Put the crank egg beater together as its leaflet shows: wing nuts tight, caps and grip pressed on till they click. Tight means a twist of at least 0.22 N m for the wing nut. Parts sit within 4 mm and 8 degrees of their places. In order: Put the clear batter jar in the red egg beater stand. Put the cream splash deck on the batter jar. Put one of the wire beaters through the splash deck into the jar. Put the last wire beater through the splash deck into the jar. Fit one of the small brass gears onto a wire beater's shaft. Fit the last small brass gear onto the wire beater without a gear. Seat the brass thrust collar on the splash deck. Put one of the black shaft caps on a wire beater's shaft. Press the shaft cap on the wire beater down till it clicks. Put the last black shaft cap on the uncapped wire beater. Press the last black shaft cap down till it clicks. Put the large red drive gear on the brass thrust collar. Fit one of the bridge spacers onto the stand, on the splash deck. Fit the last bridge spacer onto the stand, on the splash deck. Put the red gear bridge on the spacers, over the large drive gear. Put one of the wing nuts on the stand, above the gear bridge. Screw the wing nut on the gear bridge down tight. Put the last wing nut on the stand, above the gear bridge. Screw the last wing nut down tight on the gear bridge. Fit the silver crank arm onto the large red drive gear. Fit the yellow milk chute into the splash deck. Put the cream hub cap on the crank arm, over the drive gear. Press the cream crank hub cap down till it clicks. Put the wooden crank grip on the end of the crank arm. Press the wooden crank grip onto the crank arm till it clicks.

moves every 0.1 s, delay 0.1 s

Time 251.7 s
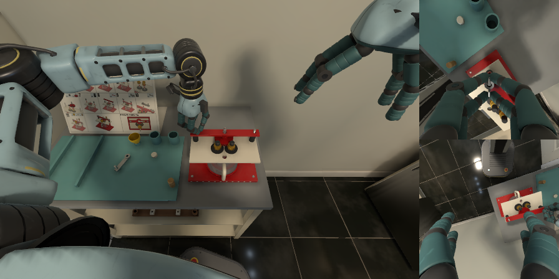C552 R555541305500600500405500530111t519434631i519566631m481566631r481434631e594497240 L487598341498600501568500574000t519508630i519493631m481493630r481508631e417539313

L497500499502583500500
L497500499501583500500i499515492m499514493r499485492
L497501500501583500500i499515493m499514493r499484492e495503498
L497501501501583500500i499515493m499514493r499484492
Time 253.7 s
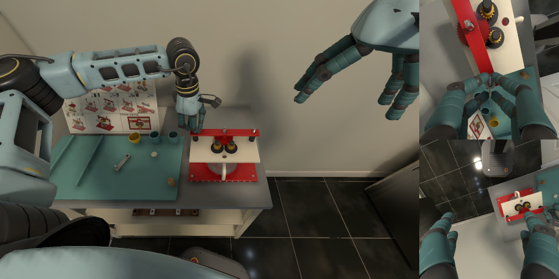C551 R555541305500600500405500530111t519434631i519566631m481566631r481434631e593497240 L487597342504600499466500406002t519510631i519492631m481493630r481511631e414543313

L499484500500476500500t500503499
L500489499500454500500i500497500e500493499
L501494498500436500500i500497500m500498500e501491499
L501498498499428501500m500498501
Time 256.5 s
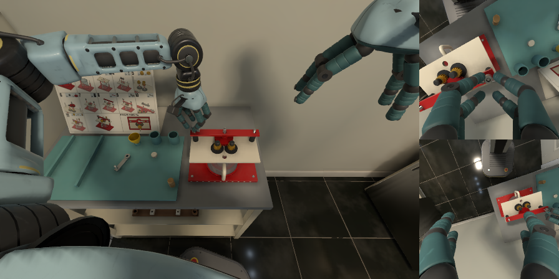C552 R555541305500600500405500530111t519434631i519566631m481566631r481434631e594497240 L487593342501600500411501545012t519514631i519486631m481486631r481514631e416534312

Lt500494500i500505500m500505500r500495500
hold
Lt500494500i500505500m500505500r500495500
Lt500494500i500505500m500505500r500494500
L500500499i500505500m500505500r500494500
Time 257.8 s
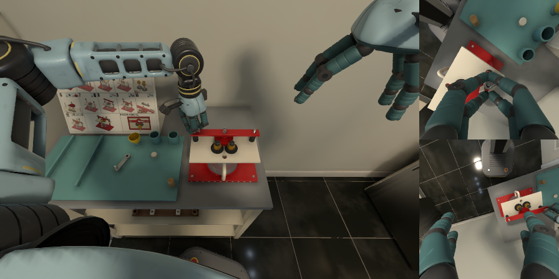C551 R555540305500600500405500530111t519434631i519566631m481566631r481434631e594497240 L487598342501600500451501587000t519505631i519493632m481493631r481506632e416536313

L500501499501577500500t499494497i500511495m500509496r500490496
L500500499501576500500t499490495i500516492m500515493r500485492
L500500499501576500500r500485492e500504501
L500500499501577500500t500490495i500516492m500515492r500485492
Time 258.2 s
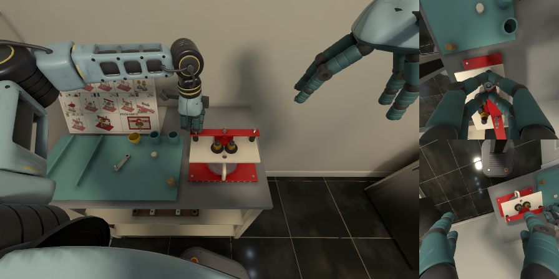C551 R555540305500600500405500530111t519434631i519566631m481566631r481434631e593497240 L487598341501600500531500595000t519505631i519493632m481494631r481505631e416538313

L500500499501577499500i500517492m500516492
L500500499501577499500t500490495r500485492
L499500499500577500500i500517491e501503501
L499500500501577500500
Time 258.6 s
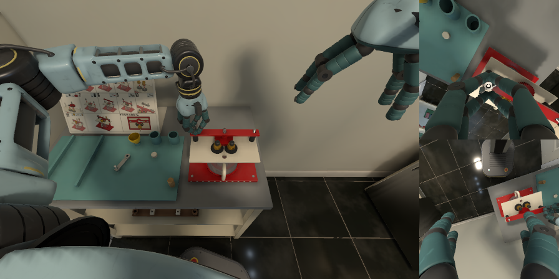C551 R555540305500600500405500530111t519434631i519566631m481566631r481434631e593497240 L487598342501600500591499542000t519504631i519494632m481494631r481505631e416540313

L500500500501576500500
L500500500501576500500
L500500499501576500500e499502500
L500500499501577499500
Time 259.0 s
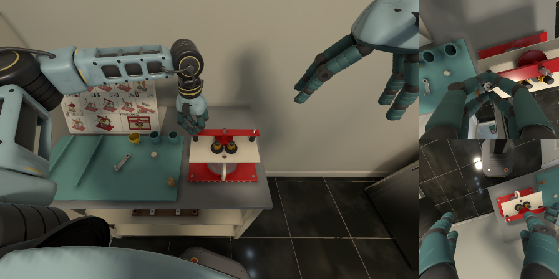C551 R555540305500600500405500530111t519434631i519566631m481566631r481434631e593497240 L487598342501600500593499462000t519504631i519494631m481494631r481505631e416541314

L500500499500577499500
L500500500500577500500
L500500500501577500500
L500499500501569500500t500495498i500508496m500507497r500493496e502501501
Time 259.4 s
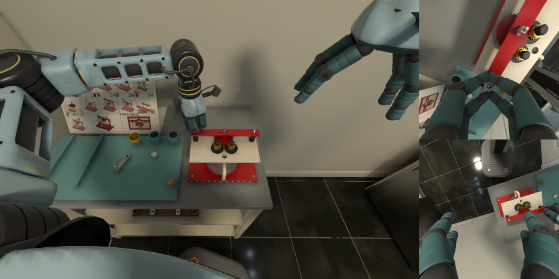C551 R555540305500600500405500530111t519434631i519566631m481566631r481434631e594497240 L487598342501600500535499406000t519504631i519494631m481494631r481505631e416541314

L500495499500529500500t500498499i500505498m500504498r500496498
L500491499500483500500m500503498
L500488498499446500500t500494497i500511495m500509496r500490495
L500487498499427500500t500489494i500516491m500515492r500484491e501491499
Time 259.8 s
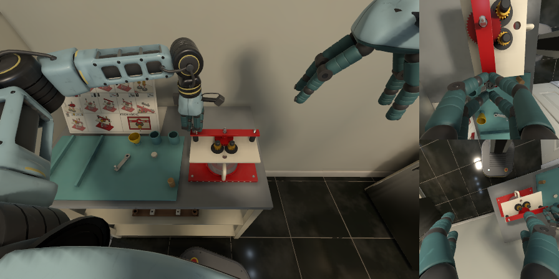C552 R555540305500600500405500530111t519434631i519566631m481566631r481434631e594497240 L487597342501600500492500400000t519505631i519493632m481494631r481506631e416541313

L500489499499420500500i500517491m500516492r500483491
L500492499499418500500i500517491
L500496499499417500500t500489495i500518491m500516492r500483492
L500498499500417501500e502495500
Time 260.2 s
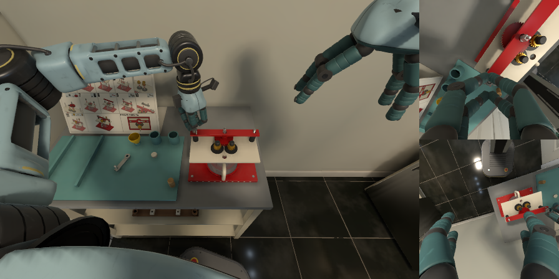C551 R554541305500600500405500530111t519434631i519566631m481566631r481434631e594497240 L487594342501600499566499425000t519504631i519494631m481494631r481505631e415539313

L500499499499417501500t500492496i500513493m500512494r500488494
L500499498499417501500t500498499i500505498m500504498r500496498
L500499498499417500500i500504498e501494499
L500499499500417500500t500498499m500503498r500496498
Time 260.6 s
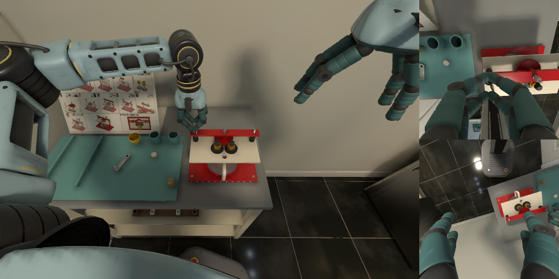C552 R555541305500600500405500530111t519434631i519566631m481566631r481434631e594497240 L487594342501600499600499505000t519505631i519493631m481494631r481505631e416538313

L500501499500417500500m500504498
L500502499499416501500r500496498
L500506499499416501500m500504498e504496501
L500509499499425500500e503498501
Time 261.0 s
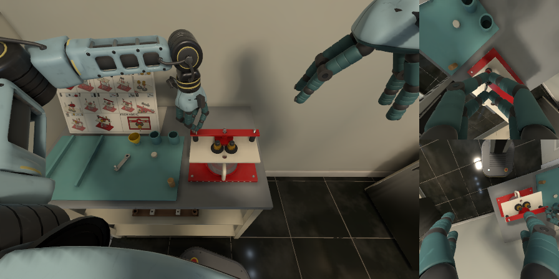C551 R555540305500600500405500530111t519434631i519566631m481566631r481434631e594497240 L487594342501600500559499581000t519506631i519493631m481493631r481506631e416536312

L500511499500466500500t500498499e502500501
L500511499500514500500i500504498e500504501
L500508499500549500500e502505502
L500505499501566500500r500497498
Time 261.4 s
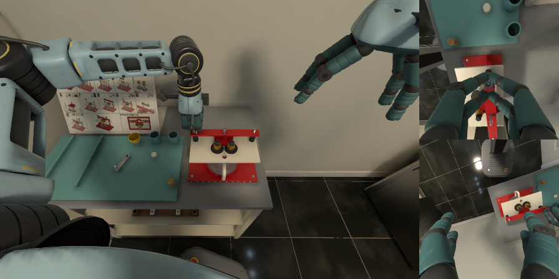C552 R554541305500600500405500530111t519434631i519566631m481566631r481434631e593497240 L487596342501600500509500600000t519506631i519493631m481493631r481506631e416536313

L500502498501571500500t500496498i500507497m500506497r500494497
L500501498501573500500t500492496i500513493m500512494r500487493
L499500499501573500500t500489494i500517491m500516492r500484491
L499500499501573499500t500490495r500484492e501503501
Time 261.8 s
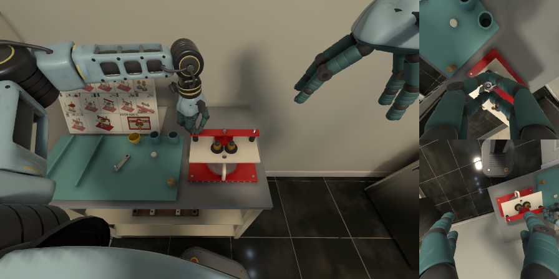C551 R555540305500600500405500530111t519434631i519566631m481566631r481434631e593497240 L487598342501600500575500566000t519505630i519493631m481494630r481506631e416538313

L500500499501573499500t500490495m500515493
L500500499501573499500i500517492m500515493r500484492
L500500500501573500500t500490496m500515493
L500500500501573500500
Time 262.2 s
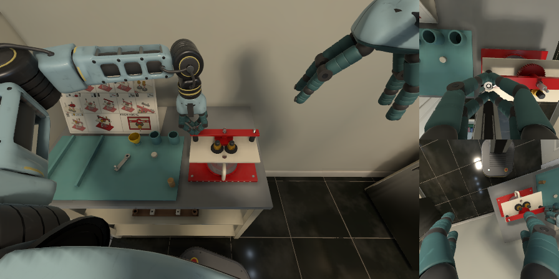C551 R555540305500600500405500530111t519434631i519566631m481566631r481434631e593497240 L487598342501600500600499503000t519504630i519494631m481495630r481505630e416539313

L500500500501573500500t500489496m500516493r500483492
L500501500501573500500t500489495e499502500
L500501499500573500500
L500501499500573500500i500518491
